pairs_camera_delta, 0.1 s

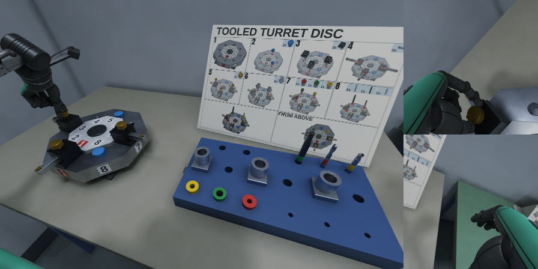R 476 -11 103, 4 76 65, 67 -50 55, 96, tips 15 -12 123, 21 106 124, 4 106 125, -13 107 122, -28 104 102. L -465 -77 564, 5 76 64, 84 31 -43, 5, tips 0 -31 125, 29 -58 126, 7 -44 68, -10 -42 61, -22 -41 56. Base. Head 17 32. Camera 385, -5 -76 -64

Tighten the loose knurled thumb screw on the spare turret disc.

R: position x=+0 y=+0 z=+0 | L: position x=-1 y=+0 z=+1 rotation rx=+0.0 ry=+0.1 rz=+0.0 grip=+4 thumb thumb_x=+0 thumb_y=+3 thumb_z=+0 index index_x=+0 index_y=-5 index_z=+0 middle middle_x=+0 middle_y=+0 middle_z=-1 little little_x=+0 little_y=+0 little_z=+0 | base forward=+0 left=+0 turn_left=+0.0
